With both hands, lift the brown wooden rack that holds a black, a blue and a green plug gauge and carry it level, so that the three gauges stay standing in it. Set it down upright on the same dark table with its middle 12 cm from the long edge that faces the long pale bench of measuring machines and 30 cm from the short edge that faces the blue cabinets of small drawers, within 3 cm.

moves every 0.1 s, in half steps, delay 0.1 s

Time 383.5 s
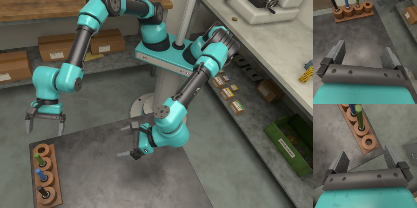C552 R426681344494574433400491499094 L496675334415552497501508600094

R494510480491518487500 L485510493511488509500
R496506491495508493500 L493504497506494505500
hold
hold
R502500499
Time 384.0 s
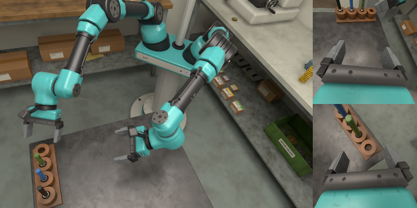C552 R425684341493571430401500511094 L493676333412547494493500600094

hold
R497508495
R490520490
R489534484
R491542480500498500500
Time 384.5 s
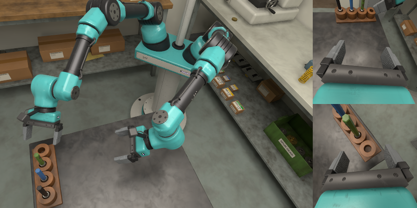C552 R424686339493571430401500511094 L493676333412547494493500600094

R494548480 L499500498
R495548482500498500485
R497538485
R499528491498500501460
R499514496498500501460
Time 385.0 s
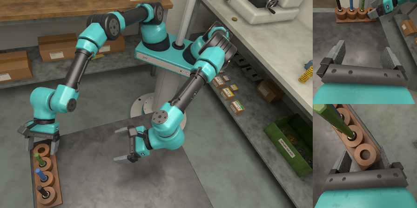C552 R422698334494571430400500509075 L492676333412547494493500600094

R501508497500500500460
R501504497500500500460
R502502499500500500460
R500502500500500500490
R500502500500500500490
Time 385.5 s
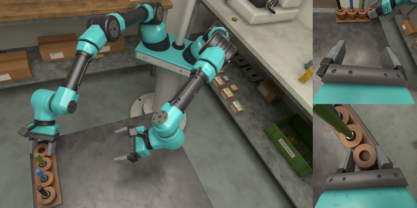C552 R422699334493571430400500509055 L492676333412547494493500600094

R500502500500500500490
hold
R502502499
hold
hold
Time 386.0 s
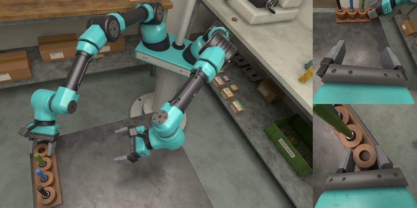C552 R422699334493571430400500509055 L492676333412547494493500600094

R503502505500494500500 L497502499
R508502512500484500500 L493506500
R512502518502474499500 L488510501
R515502521502470499500 L486512497
R517502525502466499500 L486512497
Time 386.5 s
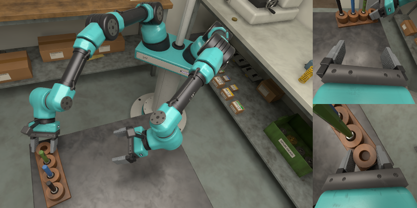C552 R424699336503571429400500496055 L491678333412547494493500600094

R520502525502466499500 L484510499
R520502522502466499500 L484510499
R522500521502466499500 L484512499
R521500520501466497500 L486512497
R522500519501466497500 L486512497
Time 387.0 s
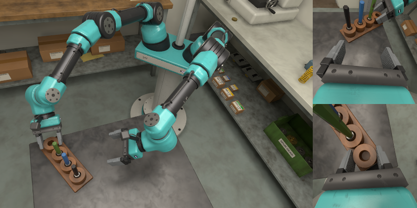C552 R429699343525571434407499464055 L486681332412547494493500600094

R524500517501466497500 L486512497
R526500516502468499500 L486512497
R521500512502476499500 L489508498
R515500507502484499500 L492506498
R508500504502490499500
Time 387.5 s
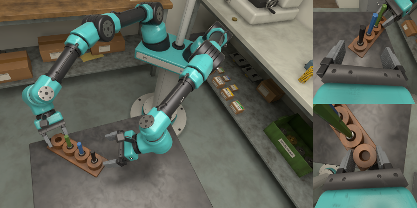C552 R435699346541571443419499441055 L483684332412547494493500600094

hold
hold
L500500500
L498502501
L493512497500498500500
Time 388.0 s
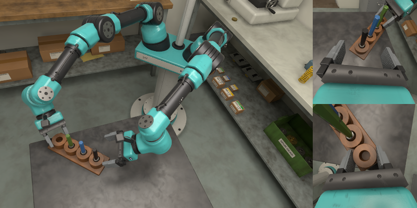C552 R436699347543571444421499439055 L483684331412547494493500600094

L484526494
L473540492500496500500
L465548492500496500500
L462550495500496500500
L465544495500496500485
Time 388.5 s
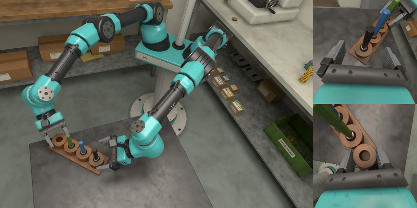C552 R436699347543571444421499439055 L476693330412547492490500600094

L472532495
L482524495500500500460
L489514498500500500460
L496506501500500500460
L500500500500500500460
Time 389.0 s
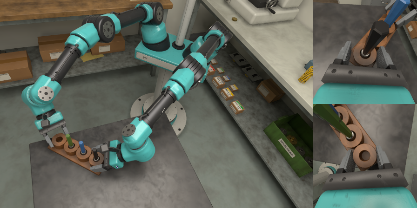C552 R436699347543571444421499439055 L471700329412547491489500599060

L502500499500500500460
L501500497500500500490
L501500497500500500490
L502500499500498500490
hold
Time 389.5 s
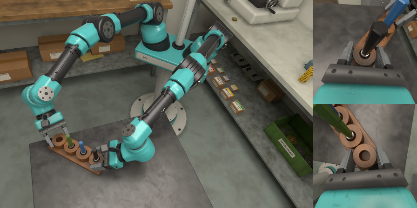C552 R436699346543571444421499439055 L471700329412547491490500599055

hold
L501500497500500500500
hold
hold
R501486502 L500486500
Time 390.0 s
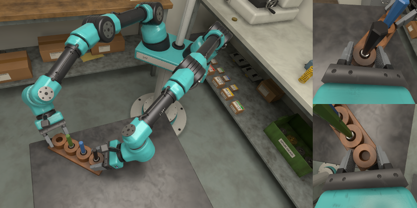C552 R436699346543571444421499439055 L471700329412547491489500599055

R501470502 L500470500
R501448502 L500448500
R500438500 L502436499
R499440503 L502440499
R499454503 L500454500
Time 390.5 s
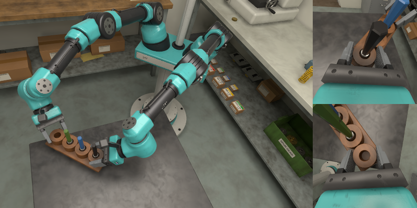C552 R436689346543571444421500439055 L471689329413548490489500599055

R498474501 L500476500
hold
L500498500
R499498503
hold
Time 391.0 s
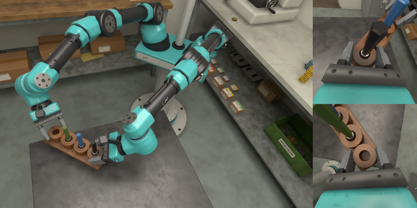C552 R436684346543571444421500439055 L471685329412547490489500599055

L502498499
R506498501 L506498498
R513498498 L515498497
R532496497 L533496494
R551498494 L553498492
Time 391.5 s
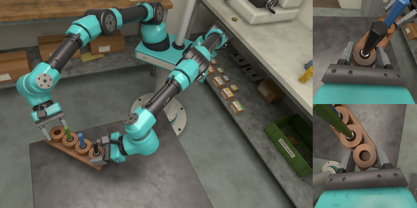C552 R438684346543571444421500439055 L473685329412547490489500599055

R576496491 L579496487
R590498489 L592498485
R600496487 L601496484
R602498486 L604498482
R605496486 L605498483
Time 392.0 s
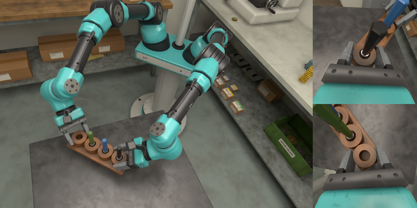C552 R460685343542571444420500440055 L495685325412547491489500599055

R602498486 L603498484
R605498486 L605498483
R602498486 L602498483
R600496487 L601498484
R605498486 L605498483
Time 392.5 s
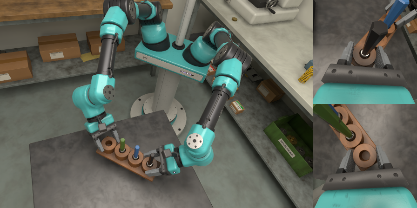C552 R488684338542571444420500440055 L523685320412547491489500599055

R605502486 L605502483
R599506485 L600506482
R593516487 L594518484
R587526489 L587526486
R570534493 L571534487
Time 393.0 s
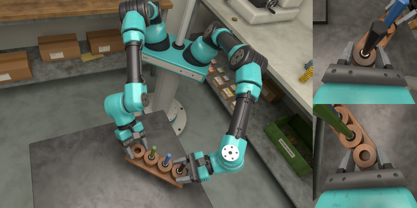C552 R515687333542571444420500440055 L550688316412547491489500599055

R553536495 L554536490
R537538497 L536538492
R520534498 L521534495
R508526502500496500500 L511528498
R502520503 L503522498
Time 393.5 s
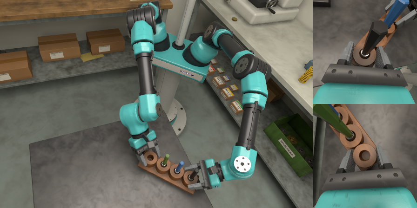C552 R526697332543571444420500440055 L561698314412547491489500599055

R499512503 L499514498
R497506502 L499506498
hold
hold
R499502503502496499539 L499502498500500500539
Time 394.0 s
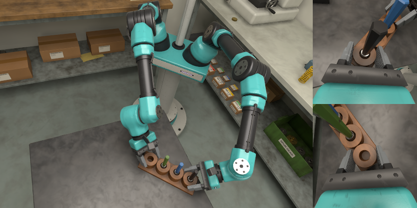C552 R526699332542571443420500440055 L561700314412547491489500599055

R499500503 L499500498
R498498501
R498496501 L500496500
R498488504500500500500 L507490503
R493476507 L517480503
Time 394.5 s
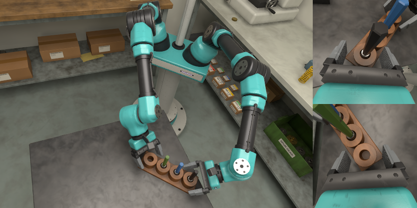C552 R526699332543571444421500439089 L561699314412547491490500599091

R489458515 L532468504
R483442524 L546456507
R479430536 L561446514
R477430545 L567448519
R480430555 L574450527
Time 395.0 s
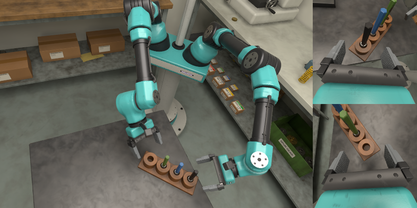C552 R522684339543571444421500439094 L573688317412547490489500599094

R480434562 L578452531
R484446557 L565460531
R489462547 L548474528
R495482525 L525488515
L511496505
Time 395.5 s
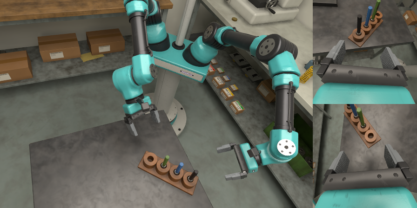C552 R518670353543571444421500439094 L590678324412547490489500599094

hold
R500498500
hold
hold
hold
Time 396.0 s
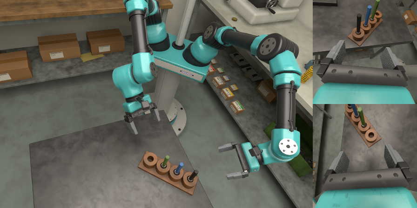C552 R518670353543571444421500439094 L590678324412547491489500599094

hold
hold
hold
hold
hold
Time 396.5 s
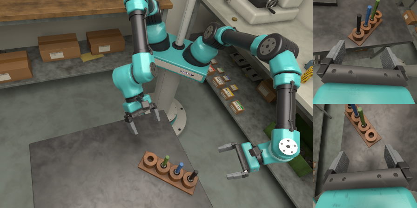C552 R518670353543571444421500439094 L590678324412547491489500599094

hold
hold
hold
hold
hold
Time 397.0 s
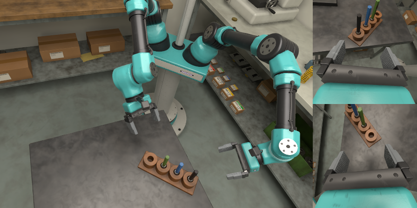C552 R518670353543571444421500439094 L590678324412547491489500599094

done
